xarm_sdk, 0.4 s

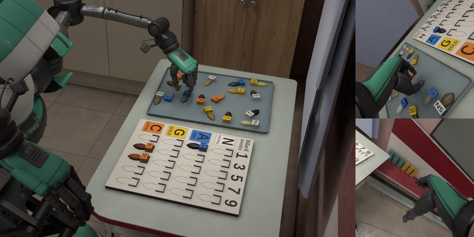R 420 -350 329, 0 0 -100, 100 0 0, 96, tips 15 -12 123, 21 106 124, 4 106 125, -13 107 122, -28 104 102. L 455 429 59, 3 -2 -100, -95 32 -4, 16, tips 15 -25 124, 15 -69 125, 6 -43 74, -9 -41 66, -21 -40 60. Base. Camera 752 -830 950, -19 76 -62, 97 26 2
right.set_servo_cartesian([419.7, -350.2, 328.5, -180.0, 0.0, 90.0])
right.set_gripper_position(850)
right.move_thumb(15.0, -12.0, 123.1)
right.move_index(21.1, 105.6, 124.2)
right.move_middle(4.0, 106.3, 125.3)
right.move_ring(-12.5, 106.7, 121.6)
right.move_little(-28.1, 104.4, 102.2)
left.set_servo_cartesian([455.5, 429.2, 58.7, -178.0, -0.2, -108.5])
left.set_gripper_position(141)
left.move_thumb(14.7, -25.1, 124.3)
left.move_index(15.1, -68.6, 125.3)
left.move_middle(6.2, -43.4, 74.0)
left.move_ring(-9.5, -40.5, 66.3)
left.move_little(-21.0, -39.5, 59.7)
base.move(0.0, 0.0, 0.0)

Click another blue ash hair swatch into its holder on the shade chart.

right.set_servo_cartesian([419.6, -350.1, 328.6, -180.0, 0.0, 90.0])
left.set_servo_cartesian([461.6, 486.0, 49.9, -177.7, 0.5, -95.9])
left.set_gripper_position(142)
left.move_thumb(14.9, -25.2, 124.3)
left.move_index(14.9, -68.1, 125.2)
left.move_middle(6.1, -43.3, 73.7)
left.move_ring(-9.5, -40.6, 66.5)
left.move_little(-20.8, -39.5, 59.7)
